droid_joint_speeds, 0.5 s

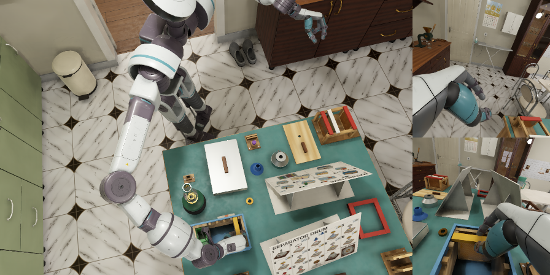R joints 95 88 -119 78 159 -44 -65, 519 -658 125, -3 40 -92, 94 31 11, 0, tips 25 46 154, 31 81 158, 8 43 95. L joints 14 70 -5 130 34 -61 107, 621 371 340, 50 -49 -71, -71 -70 -2, 6, tips 29 -36 154, 30 -81 155, 7 -43 95. Torso joints 558. Base. Camera 538 -828 1661, -19 35 -92, 94 33 -7

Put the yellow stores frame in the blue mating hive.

[0.00, -0.01, 0.00, -0.01, 0.01, 0.00, 0.00, 0.88, 0.022, -0.053, 0.005, -0.002, 0.038, 0.005, 0.000, 0.000, 0.000, 0.01, -0.01, -0.01, 0.00, 0.00, 0.00, 0.00, 0.95, 0.000, 0.000, 0.000, 0.000, 0.000, 0.000, 0.000, 0.000, 0.000, 0.000, 0.000, 0.000, 0.000]
